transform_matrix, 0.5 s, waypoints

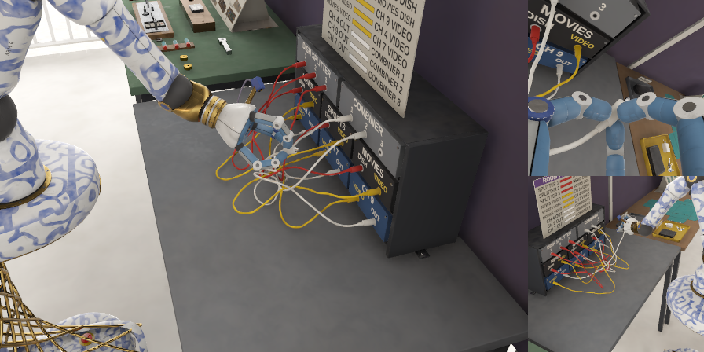R 602 -199 1066, 76 -56 -34, -47 -83 31, 10, tips 0 -14 131, 9 5 131, -13 6 132. Base. Camera 315 -970 1628, 23 76 -60, 96 -30 -1
matrix: 0.452 -0.468 0.760 0.602 0.081 -0.827 -0.557 -0.199 0.888 0.313 -0.336 1.066; gripper: 0.010; thumb: 0.000 -0.014 0.131; index: 0.009 0.005 0.131; middle: -0.013 0.006 0.132
base: 0.000 0.000 0.000

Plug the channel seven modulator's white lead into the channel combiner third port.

matrix: 0.515 0.050 0.856 0.685 0.349 -0.924 -0.156 -0.219 0.783 0.379 -0.494 1.058; gripper: 0.000; thumb: 0.000 -0.006 0.126; index: 0.009 0.004 0.132; middle: -0.003 -0.003 0.122
